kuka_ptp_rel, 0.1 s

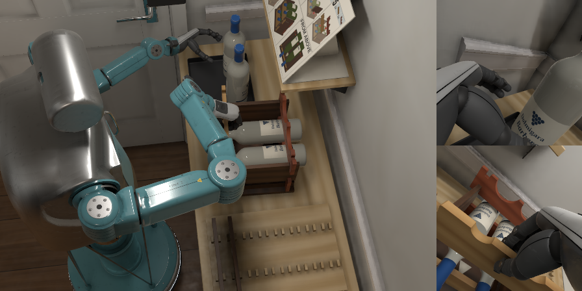R joints 88 7 -96 102 49 -102 114, 452 4 241, 2 -1 -100, 94 -35 2, 7, tips 15 35 126, 24 57 127, 7 58 125. L joints 5 13 16 87 46 -25 39, 556 369 121, 72 -56 -41, -62 -79 0, 87, tips 15 4 124, 21 -98 126, 4 -98 125. Torso joints 395. Base. Camera 130 -742 1671, 17 43 -89, 93 -37 0

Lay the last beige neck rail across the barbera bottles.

R: GRIP(0.0)
L: GRIP(87.7)
